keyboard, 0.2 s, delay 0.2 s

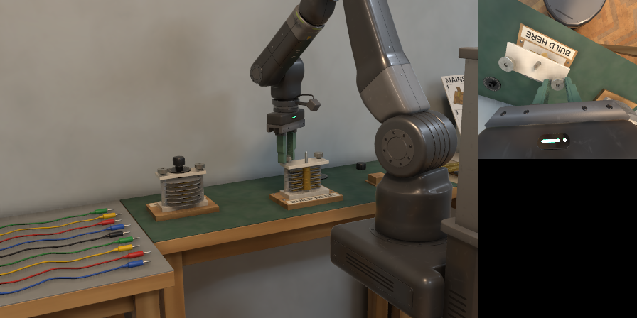R 112 374 1478, 0 100 0, -61 0 -80, 31. Base. Camera 494, -1 25 97, 100 3 0

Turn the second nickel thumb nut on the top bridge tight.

> q17
